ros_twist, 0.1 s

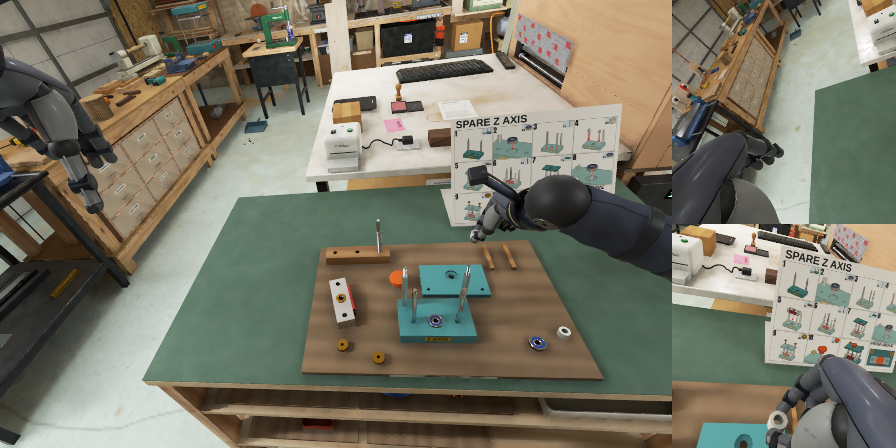R 510 -317 185, 31 22 -93, 60 -80 1, 6, tips 15 32 124, 15 62 126, 7 45 63, -10 43 56, -22 42 51. L 584 221 497, 0 0 -100, -100 0 0, 96, tips 15 12 123, 21 -106 124, 4 -106 125, -13 -107 122, -28 -104 102. Base. Camera 188 97 646, 72 -26 -64, -44 -89 -13

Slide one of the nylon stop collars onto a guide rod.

right_twist: {linear: {x: -0.043, y: 0.228, z: -0.004}, angular: {x: -0.01, y: -0.01, z: -0.23}}
right_gripper: {position: 0.000}
right_thumb: {thumb_x: 0.000, thumb_y: 0.000, thumb_z: 0.000}
right_index: {index_x: 0.000, index_y: 0.000, index_z: 0.000}
right_middle: {middle_x: 0.000, middle_y: 0.000, middle_z: 0.000}
right_ring: {ring_x: 0.000, ring_y: 0.000, ring_z: 0.000}
right_little: {little_x: 0.000, little_y: 0.000, little_z: 0.000}
left_twist: {linear: {x: 0.000, y: 0.000, z: 0.000}, angular: {x: 0.00, y: 0.00, z: 0.00}}
left_gripper: {position: 0.096}
left_thumb: {thumb_x: 0.000, thumb_y: 0.000, thumb_z: 0.000}
left_index: {index_x: 0.000, index_y: 0.000, index_z: 0.000}
left_middle: {middle_x: 0.000, middle_y: 0.000, middle_z: 0.000}
left_ring: {ring_x: 0.000, ring_y: 0.000, ring_z: 0.000}
left_little: {little_x: 0.000, little_y: 0.000, little_z: 0.000}
cmd_vel: {linear: {x: 0.000, y: 0.000}, angular: {z: 0.00}}
